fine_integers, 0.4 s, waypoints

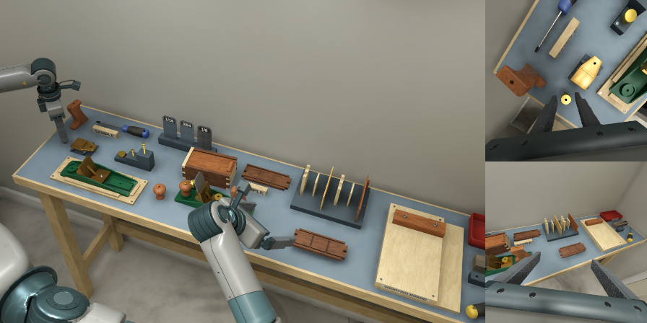R 565 -414 237, 73 -15 -67, -21 -98 0, 128. L 576 437 39, 0 0 -100, -48 -88 0, 44. Base. Camera -80 -747 1200, 58 38 -72, 59 -81 4
56468,-41350,23685,27816,-2928,12344,12800,57594,43695,3856,-30426,7819,24,4430,0,0,0

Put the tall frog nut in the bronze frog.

56466,-41366,23683,27891,-2866,12334,12800,57607,43691,3624,-30355,7932,36,430,24,-34,0
